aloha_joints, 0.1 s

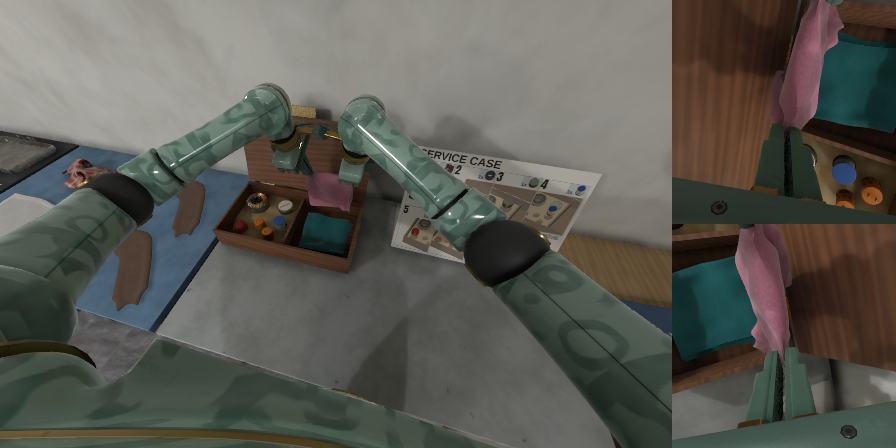R joints 71 -11 -57 59 67 -104 -4, 588 101 219, 37 16 -91, 93 1 38, 4. L joints 66 39 -55 92 89 -101 -19, 592 218 219, 37 -14 -92, -93 1 -38, 3. Torso joints 359. Base. Head 14 52. Camera 132 19 609, 60 16 -78, 25 -97 0
[1.156, 0.677, -0.953, 1.607, 1.554, -1.757, -0.327, 0.03, 1.244, -0.200, -0.988, 1.032, 1.178, -1.815, -0.070, 0.04, 0.359, 0.000, 0.000, 0.000, 0.253, 0.899]

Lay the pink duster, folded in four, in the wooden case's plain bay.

[1.092, 0.621, -0.940, 1.498, 1.373, -1.585, -0.465, 0.05, 1.239, -0.223, -1.036, 0.876, 1.036, -1.571, -0.216, 0.06, 0.359, 0.000, 0.000, 0.000, 0.253, 0.898]
